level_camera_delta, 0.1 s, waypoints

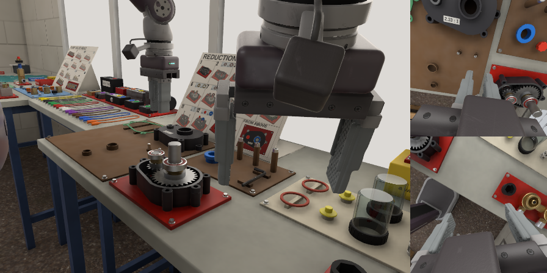R 75 111 251, 3 95 30, 99 0 -10, 94. L -108 147 705, 0 100 0, 70 0 -72, 22. Base. Camera 1168, 1 30 95, 100 -3 0

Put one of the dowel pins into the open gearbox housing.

R500500499500500501500 L498539511500501499500 B500500500
